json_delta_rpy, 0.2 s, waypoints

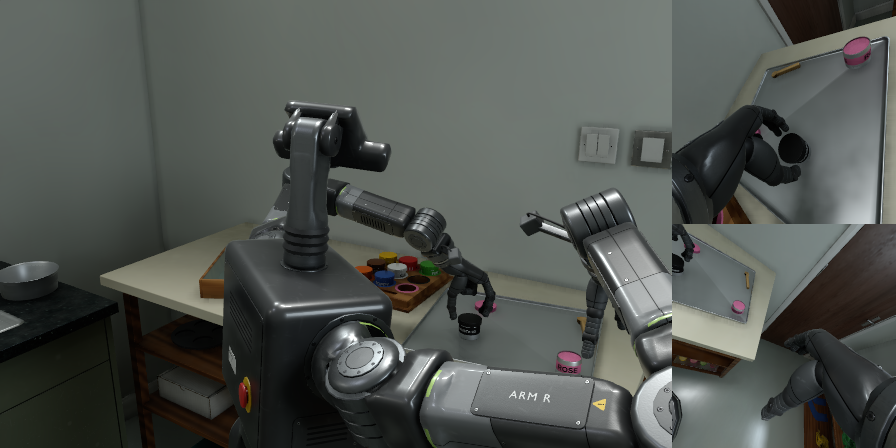R 416 -186 231, 0 0 -100, 94 34 0, 96, tips 15 -12 123, 21 106 124, 4 106 125, -13 107 122, -28 104 102. L 480 257 64, 0 0 -100, -100 8 0, 58, tips 15 -10 124, 24 -83 125, 7 -83 125, -10 -40 63, -22 -40 58. Base. Camera -221 -781 646, 34 89 -29, 93 -36 -1

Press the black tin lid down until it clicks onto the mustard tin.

{"right": {"position": {"x": -0.1, "y": 0.6, "z": 0.1}, "rotation": {"roll": 0.0, "pitch": -0.4, "yaw": -0.8}}, "left": {"position": {"x": -23.8, "y": 1.3, "z": 14.3}, "rotation": {"roll": 0.7, "pitch": 5.0, "yaw": 0.0}, "grip": 0.61, "thumb": {"thumb_x": 0.1, "thumb_y": -0.1, "thumb_z": 0.0}, "index": {"index_x": 0.0, "index_y": 0.2, "index_z": 0.0}, "middle": {"middle_x": 0.0, "middle_y": -0.2, "middle_z": 0.0}, "ring": {"ring_x": 0.0, "ring_y": 0.0, "ring_z": 1.3}, "little": {"little_x": 0.0, "little_y": 0.2, "little_z": 1.0}}, "base": {"forward": -0.5, "left": -0.1, "turn_left": 0.0}}
